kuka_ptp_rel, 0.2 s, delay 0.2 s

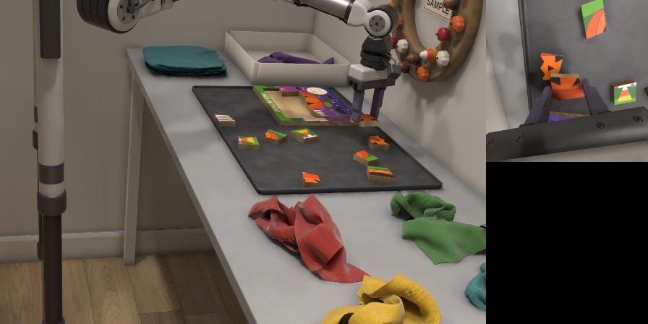R joints -36 98 100 80 81 81 29, 840 -33 80, 1 0 -100, -95 -32 -1, 48. Torso joints 589. Base. Camera 53 -1532 663, 29 87 -41, 96 -27 11

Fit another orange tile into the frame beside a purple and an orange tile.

PTP_REL {A1 -5.93, A2 0.05, A3 0.13, A4 1.70, A5 0.28, A6 -0.21, A7 6.42}
GRIP(39.1)
